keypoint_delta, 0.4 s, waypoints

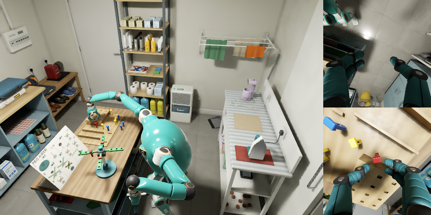R -685 1267 1590, 1 100 1, -94 1 -34, 32, tips 0 -25 146, 12 24 146, -12 24 146. L -164 1159 634, -1 100 -1, 13 -1 -99, 59, tips 0 39 145, 12 -37 146, -12 -37 146. Base. Camera 2201, -1 58 81, 100 2 0

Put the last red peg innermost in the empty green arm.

R504538497492502497501500500t500500500i500500500m500500500 L500500500501500495500500504t500500500i500500500m500500500 B500500500
